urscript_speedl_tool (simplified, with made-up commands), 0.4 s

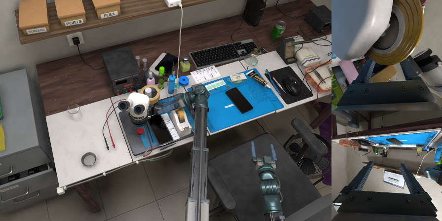R 505 1193 579, 14 27 95, -99 0 14, 80. L 19 1247 815, -86 49 -11, -17 -48 -86, 60. Camera 2191, 3 84 54, 100 -3 0

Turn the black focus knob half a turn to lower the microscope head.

right: speedl(in_tool([0.000, 0.000, 0.000, 0.00, 0.00, 0.00]), a=5)
right: rq_move(0)
left: speedl(in_tool([-0.003, -0.003, 0.003, -0.20, 0.20, 0.68]), a=5)
left: rq_move(72)
